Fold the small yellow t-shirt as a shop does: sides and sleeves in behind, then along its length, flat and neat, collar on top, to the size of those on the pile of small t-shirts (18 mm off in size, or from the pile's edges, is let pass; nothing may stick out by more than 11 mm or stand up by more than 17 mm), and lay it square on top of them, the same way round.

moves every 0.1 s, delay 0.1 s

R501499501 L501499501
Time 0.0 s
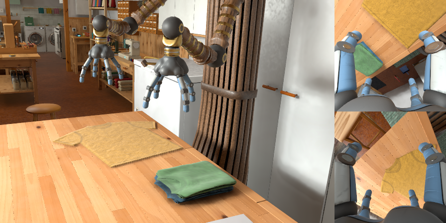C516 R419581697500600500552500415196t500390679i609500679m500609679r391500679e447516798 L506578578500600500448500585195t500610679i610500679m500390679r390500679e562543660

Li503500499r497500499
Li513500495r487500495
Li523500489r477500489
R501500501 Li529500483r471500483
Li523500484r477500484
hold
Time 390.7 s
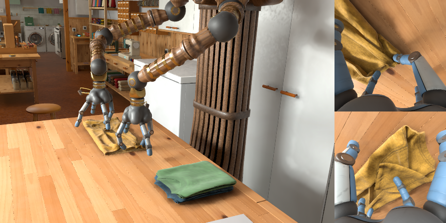C516 R420632666500600500590500544124t500384677i640500661m500527679r360500661e412532767 L472634600500600500590500544065t500525679i640500660m500440679r362500661e552505566

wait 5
Lm500486501
hold
Lm500486501
Lm500486500
Lm500486499
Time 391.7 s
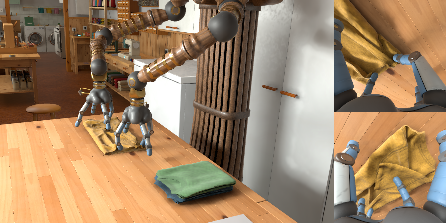C516 R420632666500600500590500544124t500384677i640500661m500527679r360500661e412532767 L472634600500600500590500544084t500525679i640500660m500421680r362500661e552505566

Lm500485499
Lm500485498
Lm500486497
Lm500486497
Lm500486496
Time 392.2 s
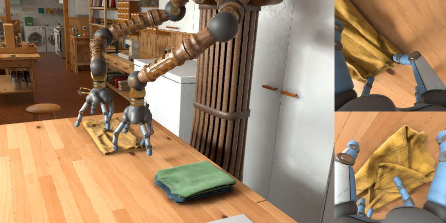C516 R420632666500600500590500544124t500384677i640500661m500527679r360500661e412532767 L472634600500600500590500544104t500525679i640500660m500402677r362500661e552505566

Lm500486496
Lm500486495
Lm500486494
Lm500486494
Lm500487494
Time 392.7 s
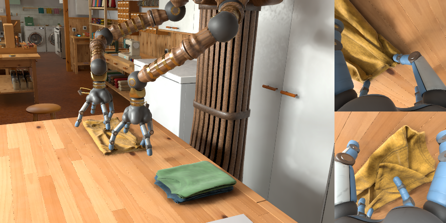C516 R420632666500600500590500544124t500384677i640500661m500527679r360500661e412532767 L472634600500600500590500544125t500525679i640500660m500381670r362500661e552505566

Lm500490495
Lm500492496
L500499502m500494497
R501499501 L499499503
R501497501 L498500505m500496498
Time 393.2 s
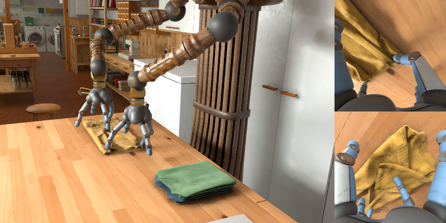C516 R420632666500600500590500544124t500384677i640500661m500527679r360500661e412532767 L472634600500600500590500544137t500525679i640500660m500369665r362500661e552505567

R500496501 L497500506m500496498
R500495501 L497499507m500496498
R501494502 L496499508m500496498
R501492502 L496499508m500496498
R500491501 L497499507m500496498e490500503
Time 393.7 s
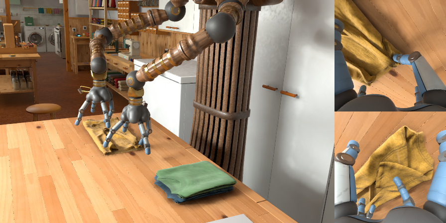C516 R420628666500600500590500544124t500384677i640500661m500527679r360500661e411531767 L470634604500600500590500544143t500525679i640500660m500363662r362500661e549506567

R500490501 L498499504
R500492501 L499500502
hold
R501499501 L500499501
hold
L501500501
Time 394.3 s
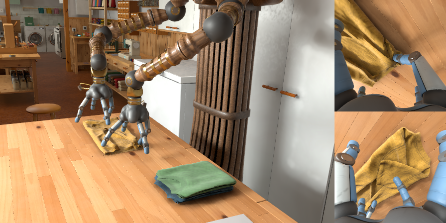C516 R420626666500600500590500544124t500384677i640500661m500527679r360500661e411529768 L469634605500600500590500544145t500525679i640500660m500361661r362500661e548505568

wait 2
R500499501
hold
L500499501
R500498502
R499496502 L499499500
R499495503 L498498499
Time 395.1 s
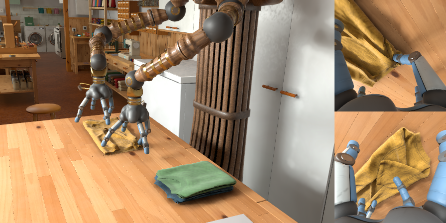C516 R420625667500600500590500544124t500384677i640500661m500527679r360500661e411529768 L469634604500600500590500544145t500525679i640500660m500361661r362500661e548505568

R499493503 L496498498
R498492503 L496498498
R497490504 L496499498
R497489505 L496499498
R496488505 L496499498
